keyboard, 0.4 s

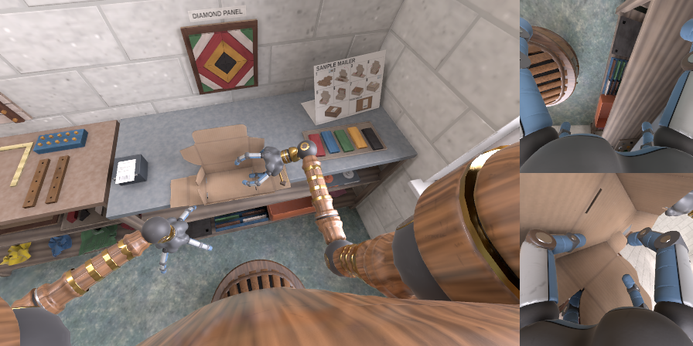R -63 803 494, -90 43 -6, -43 -90 -1, 106, tips 0 -62 178, 63 0 179, 0 64 179, -64 0 179. L -344 924 220, -9 98 16, -94 -13 31, 195, tips 0 137 159, 138 0 162, 0 -137 162, -137 0 162. Base. Camera 1694, 0 86 51, 100 0 0

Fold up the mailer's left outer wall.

R> z26 L> d1 r28 w2 e1 l1
